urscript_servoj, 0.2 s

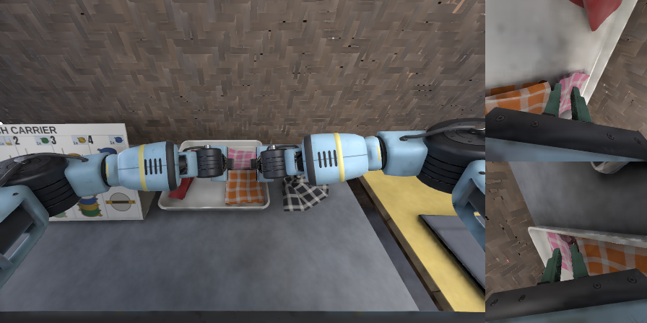R joints 118 22 -113 98 40 -59 7, 620 -59 857, 68 11 -73, -73 0 -68, 18. L joints 106 26 -96 98 35 -67 -5, 622 64 857, 68 -10 -73, 73 1 68, 18. Torso joints 400. Base. Head 0 46. Camera 197 0 1306, 70 0 -72, 0 -100 0
servoj([2.0653, 0.3840, -1.9664, 1.7162, 0.6935, -1.0248, 0.1178]) # right
rq_move(214) # right
servoj([1.8441, 0.4462, -1.6794, 1.7163, 0.6074, -1.1617, -0.0819]) # left
rq_move(213) # left
set_torso([0.400])
set_base([0.000, 0.000, 0.0000])
set_head([0.0009, 0.7986])

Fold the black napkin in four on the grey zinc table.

servoj([2.1099, 0.3993, -1.9599, 1.7466, 0.7869, -1.0328, 0.0820]) # right
rq_move(204) # right
servoj([1.8876, 0.4548, -1.6721, 1.7407, 0.6992, -1.1878, -0.1050]) # left
rq_move(206) # left
